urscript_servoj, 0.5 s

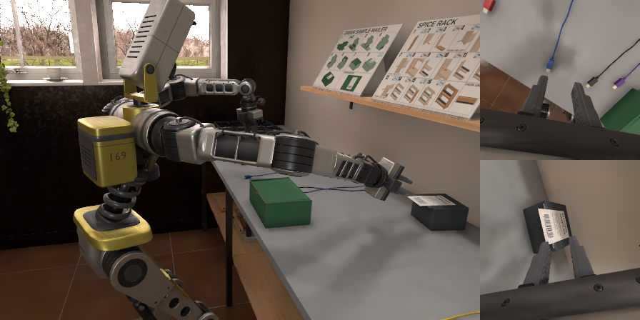R joints 98 71 -116 82 20 -19 2, 626 -511 139, 91 -17 -38, 33 -23 91, 27. L joints 106 22 -99 75 99 -86 -129, 548 106 181, 14 0 -99, -1 -100 0, 35. Torso joints 348. Base. Camera -375 -1012 511, 59 76 -28, 79 -61 1
servoj([1.7034, 1.2439, -2.0299, 1.4255, 0.3443, -0.3243, 0.0335]) # right
rq_move(193) # right
servoj([1.8522, 0.3925, -1.7350, 1.3011, 1.7221, -1.4991, -2.2587]) # left
rq_move(173) # left
set_torso([0.348])
set_base([0.000, 0.000, 0.0000])

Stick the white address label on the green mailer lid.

servoj([1.4929, 1.2127, -1.8404, 1.3830, 0.0381, -0.3371, 0.2491]) # right
servoj([1.8511, 0.3892, -1.7351, 1.2940, 1.7217, -1.5003, -2.2618]) # left
